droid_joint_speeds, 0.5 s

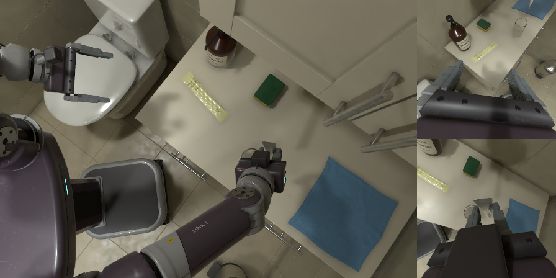R joints -20 57 -12 80 -145 -26 91, 639 81 285, 43 42 -80, 90 -24 36, 29. L joints 70 -15 35 147 95 46 3, 277 316 297, 75 -4 -67, -23 -95 -20, 94. Torso joints 846. Camera 493 52 954, 1 13 -99, 99 -14 0

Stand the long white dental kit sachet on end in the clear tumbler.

[-0.04, 0.06, -0.01, -0.14, -0.11, -0.10, 0.88, 0.79, 0.00, 0.00, 0.00, 0.00, 0.00, 0.00, 0.00, 0.00, 0.000]
